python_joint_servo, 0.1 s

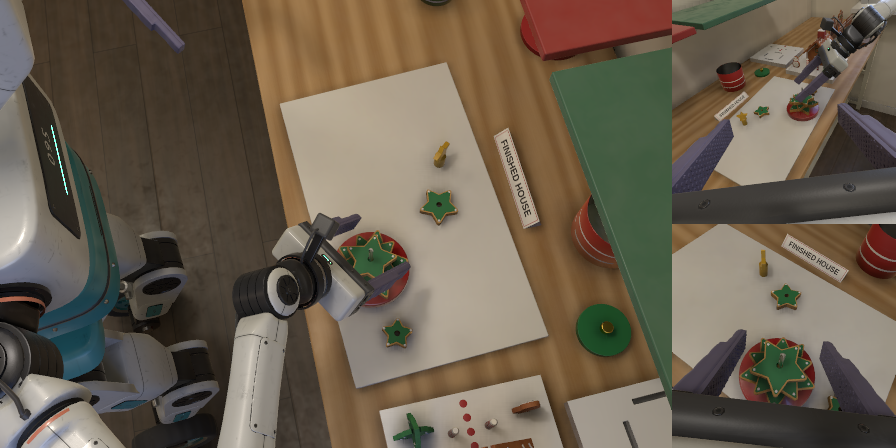R joints 95 64 -103 131 -130 53 57, 500 -174 965, 63 28 -72, 40 -91 0, 90. L joints 27 48 13 135 -79 82 -5, 388 151 1158, 42 -81 -40, -88 -47 4, 128. Torso joints 360. Base. Camera 370 -495 1964, 8 35 -93, 94 -33 -4
right.servo_j([1.657, 1.121, -1.791, 2.287, -2.262, 0.930, 1.002])
right.gripper.move(0.090)
left.servo_j([0.474, 0.838, 0.221, 2.350, -1.379, 1.424, -0.081])
left.gripper.move(0.128)
torso.move(0.360)
base.move(0.000, 0.000, 0.000)

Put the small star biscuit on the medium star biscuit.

right.servo_j([1.686, 0.998, -1.804, 2.103, -2.158, 0.849, 0.890])
left.servo_j([0.482, 0.840, 0.218, 2.348, -1.377, 1.424, -0.078])
torso.move(0.358)
